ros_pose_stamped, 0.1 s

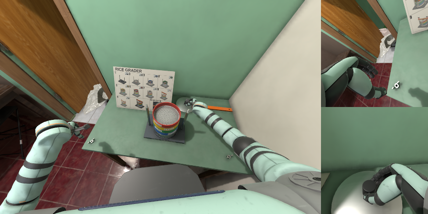R 606 -268 30, 46 44 -78, 69 -73 -1, 25, tips 13 19 104, 18 57 105, 4 56 105. L 354 370 167, 0 0 -100, -79 -61 0, 36, tips 13 -15 105, 17 -63 105, 4 -64 105. Base. Head -5 49. Camera 93 -7 672, 61 -6 -79, -9 -100 0
right_pose: {position: {x: 0.6064, y: -0.2680, z: 0.0296}, orientation: {x: -0.876, y: -0.346, z: -0.311, w: 0.126}}
right_gripper: {position: 0.0252}
right_thumb: {thumb_x: 0.0125, thumb_y: 0.0187, thumb_z: 0.1043}
right_index: {index_x: 0.0178, index_y: 0.0571, index_z: 0.1053}
right_middle: {middle_x: 0.0039, middle_y: 0.0559, middle_z: 0.1046}
left_pose: {position: {x: 0.3536, y: 0.3696, z: 0.1667}, orientation: {x: 0.897, y: -0.442, z: -0.001, w: 0.002}}
left_gripper: {position: 0.0361}
left_thumb: {thumb_x: 0.0129, thumb_y: -0.0150, thumb_z: 0.1047}
left_index: {index_x: 0.0175, index_y: -0.0634, index_z: 0.1050}
left_middle: {middle_x: 0.0038, middle_y: -0.0639, middle_z: 0.1049}
base: {forward: 0.0000, left: 0.0000, turn_left: 0.000}
head: {pan: -0.095, tilt: 0.864}

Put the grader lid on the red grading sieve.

right_pose: {position: {x: 0.6072, y: -0.2678, z: 0.0326}, orientation: {x: -0.876, y: -0.346, z: -0.311, w: 0.126}}
right_gripper: {position: 0.0096}
right_thumb: {thumb_x: 0.0137, thumb_y: 0.0343, thumb_z: 0.1003}
right_index: {index_x: 0.0170, index_y: 0.0473, index_z: 0.1023}
right_middle: {middle_x: 0.0038, middle_y: 0.0513, middle_z: 0.1031}
left_pose: {position: {x: 0.3537, y: 0.3696, z: 0.1667}, orientation: {x: 0.897, y: -0.442, z: -0.001, w: 0.002}}
left_gripper: {position: 0.0358}
left_thumb: {thumb_x: 0.0130, thumb_y: -0.0152, thumb_z: 0.1038}
left_middle: {middle_x: 0.0038, middle_y: -0.0640, middle_z: 0.1047}
base: {forward: 0.0000, left: -0.0002, turn_left: 0.001}
